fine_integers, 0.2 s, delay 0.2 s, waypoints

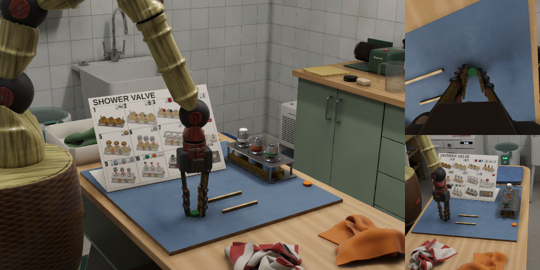R 481 -176 34, 0 0 -100, -98 19 0, 26. Base. Camera -146 -1507 755, 42 85 -32, 90 -44 1
48131,-17609,3434,20042,-24183,58,2639,0,0,0

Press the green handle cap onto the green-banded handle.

48088,-17642,4494,20131,-24146,125,1629,-24,4,-1
